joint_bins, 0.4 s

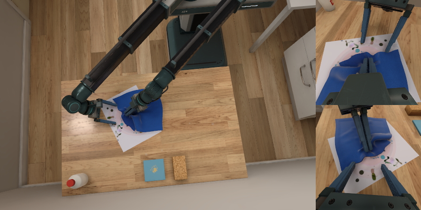R joints 45 227 227 33 -112 60, 675 -627 15, 10 62 -78, 99 -15 0, 80. L joints -46 200 222 18 -54 -29, 678 -561 17, 23 -60 -77, -93 -36 0, 4. Torso joints 581. Camera 902 -428 1172, -21 2 -98, 10 100 0

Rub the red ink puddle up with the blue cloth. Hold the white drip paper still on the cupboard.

128 128 128 128 128 128 255 129 126 126 129 127 126 17 128
